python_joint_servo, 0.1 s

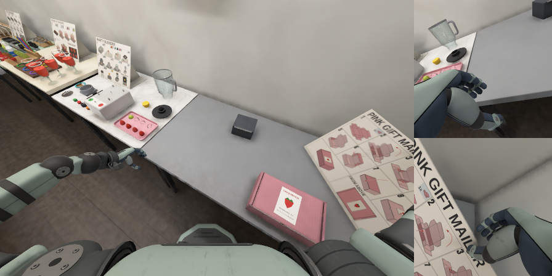R joints 136 58 27 25 77 -16 -58, 377 -723 1067, -7 16 -98, 32 -93 -18, 28, tips 13 20 104, 18 60 105, 3 60 105, -10 60 102. L joints 43 89 121 118 32 1 -63, 435 303 881, -3 -42 -91, -100 9 -1, 52, tips 13 -7 104, 18 -72 105, 3 -72 105, -11 -73 102. Torso joints 725. Base. Head 0 52. Camera 129 -1 1451, 61 0 -79, 0 -100 0
right.servo_j([2.368, 1.011, 0.466, 0.438, 1.348, -0.276, -1.015])
right.gripper.move(0.028)
right.move_thumb(0.013, 0.020, 0.104)
right.move_index(0.018, 0.060, 0.105)
right.move_middle(0.003, 0.060, 0.105)
right.move_ring(-0.010, 0.060, 0.102)
left.servo_j([0.753, 1.552, 2.107, 2.052, 0.565, 0.023, -1.102])
left.gripper.move(0.052)
left.move_thumb(0.013, -0.007, 0.104)
left.move_index(0.018, -0.072, 0.105)
left.move_middle(0.003, -0.072, 0.105)
left.move_ring(-0.011, -0.073, 0.102)
torso.move(0.725)
base.move(0.000, 0.000, 0.000)
head.move(0.000, 0.908)

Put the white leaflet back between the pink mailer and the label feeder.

right.servo_j([2.281, 0.979, 0.368, 0.391, 1.333, -0.469, -0.989])
right.gripper.move(0.027)
right.move_thumb(0.013, 0.019, 0.104)
right.move_index(0.018, 0.059, 0.106)
right.move_middle(0.003, 0.059, 0.105)
right.move_ring(-0.010, 0.059, 0.102)
left.servo_j([0.752, 1.553, 2.107, 2.054, 0.563, 0.023, -1.102])
left.gripper.move(0.053)
left.move_thumb(0.012, -0.006, 0.104)
left.move_index(0.018, -0.072, 0.106)
left.move_ring(-0.011, -0.072, 0.102)
